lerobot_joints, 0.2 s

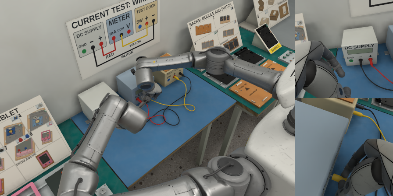R joints 82 18 -71 60 -121 102 -23, 700 7 39, 31 21 -93, -8 -97 -25, 0, tips 18 41 122, 19 61 123, 7 49 67, -11 46 60. L joints 81 93 -70 129 -110 60 -87, 527 261 203, 14 -35 -93, -93 -36 0, 11, tips 17 -32 123, 18 -70 124, 7 -47 80, -11 -43 71. Torso joints 612. Base. Camera -11 566 951, 55 -44 -71, -64 -77 -3
{"right_j1.pos": 82.4, "right_j2.pos": 18.0, "right_j3.pos": -70.7, "right_j4.pos": 60.1, "right_j5.pos": -120.6, "right_j6.pos": 101.9, "right_j7.pos": -22.6, "right_grip.pos": 0, "right_thumb_x.pos": 18.1, "right_thumb_y.pos": 40.7, "right_thumb_z.pos": 121.8, "right_index_x.pos": 19.2, "right_index_y.pos": 60.8, "right_index_z.pos": 122.7, "right_middle_x.pos": 7.2, "right_middle_y.pos": 49.1, "right_middle_z.pos": 67.3, "right_ring_x.pos": -10.9, "right_ring_y.pos": 46.4, "right_ring_z.pos": 59.8, "left_j1.pos": 81.3, "left_j2.pos": 93.0, "left_j3.pos": -70.2, "left_j4.pos": 129.0, "left_j5.pos": -110.0, "left_j6.pos": 60.4, "left_j7.pos": -86.7, "left_grip.pos": 11, "left_thumb_x.pos": 16.5, "left_thumb_y.pos": -31.6, "left_thumb_z.pos": 122.5, "left_index_x.pos": 17.8, "left_index_y.pos": -70.3, "left_index_z.pos": 123.8, "left_middle_x.pos": 6.6, "left_middle_y.pos": -47.1, "left_middle_z.pos": 79.8, "left_ring_x.pos": -10.7, "left_ring_y.pos": -43.4, "left_ring_z.pos": 71.5, "t1.pos": 612.4, "forward.pos": 0.0, "left.pos": 0.0, "turn_left.pos": 0.0}

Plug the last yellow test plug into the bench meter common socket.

{"right_j1.pos": 82.7, "right_j2.pos": 17.4, "right_j3.pos": -70.7, "right_j4.pos": 57.4, "right_j5.pos": -121.0, "right_j6.pos": 100.8, "right_j7.pos": -24.2, "right_grip.pos": 0, "right_thumb_x.pos": 21.1, "right_thumb_y.pos": 68.5, "right_thumb_z.pos": 107.3, "right_index_x.pos": 24.5, "right_index_y.pos": 36.1, "right_index_z.pos": 106.3, "right_middle_x.pos": 7.2, "right_middle_y.pos": 49.0, "right_middle_z.pos": 67.4, "right_ring_x.pos": -10.9, "right_ring_y.pos": 46.4, "right_ring_z.pos": 59.8, "left_j1.pos": 81.2, "left_j2.pos": 92.8, "left_j3.pos": -70.3, "left_j4.pos": 128.7, "left_j5.pos": -110.0, "left_j6.pos": 60.4, "left_j7.pos": -86.8, "left_grip.pos": 10, "left_thumb_x.pos": 16.6, "left_thumb_y.pos": -30.9, "left_thumb_z.pos": 121.8, "left_index_x.pos": 17.8, "left_index_y.pos": -69.5, "left_index_z.pos": 123.5, "left_middle_x.pos": 6.5, "left_middle_y.pos": -47.3, "left_middle_z.pos": 80.1, "left_ring_x.pos": -10.8, "left_ring_y.pos": -43.5, "left_ring_z.pos": 71.0, "t1.pos": 612.4, "forward.pos": -0.2, "left.pos": 0.0, "turn_left.pos": 0.0}
